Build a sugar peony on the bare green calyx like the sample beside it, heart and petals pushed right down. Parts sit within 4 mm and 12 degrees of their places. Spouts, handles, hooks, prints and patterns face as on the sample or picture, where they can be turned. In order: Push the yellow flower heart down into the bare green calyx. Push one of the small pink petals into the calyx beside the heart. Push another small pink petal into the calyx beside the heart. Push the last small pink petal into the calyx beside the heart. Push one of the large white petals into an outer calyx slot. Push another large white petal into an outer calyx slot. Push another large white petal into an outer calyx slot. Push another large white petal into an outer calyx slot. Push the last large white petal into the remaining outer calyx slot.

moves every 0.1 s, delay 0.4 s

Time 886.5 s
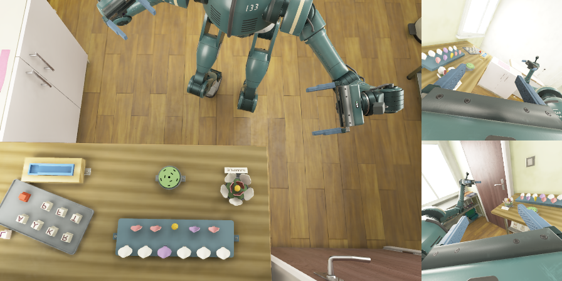C575 R450697396571507429429501429110e410765460 L571694321401508488486472595110e630751369

hold
R500498500 L500498500
R500493500e500493500 L500493500e500493500
R500486500e501486500 L500486500e500485500
R500479500e500479500 L500479500e500479500
R500475500e498475500 L500475500e500476499
R500474500e497474500 L500473500e500475498
R500476500e498476500 L500476500e500477499
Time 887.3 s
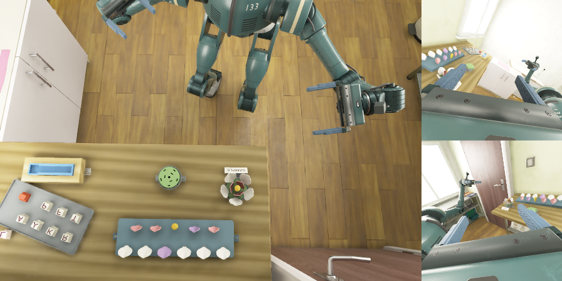C575 R450694396571507430429501429110e410762460 L571690321401508488486472595110e630748369

R500479500e500479500 L500480500e500480500
R500480500e501480500 L500480500e500480501
R500479500e501479500 L500478500e500478500
R500479500e501479500 L500479500e500479501
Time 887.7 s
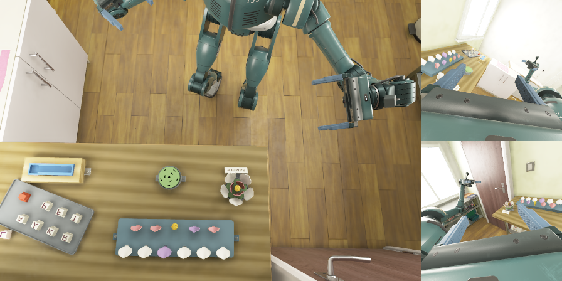C575 R450683396571507430429501429110e409751460 L571680321401508488486472595110e630738368

R500478500e500479500 L500479500e500479500
R500479500e500480500 L500480500e500479500
R500480500e500480500 L500479500e500479500
R500482500e501482500 L500481500e500481501
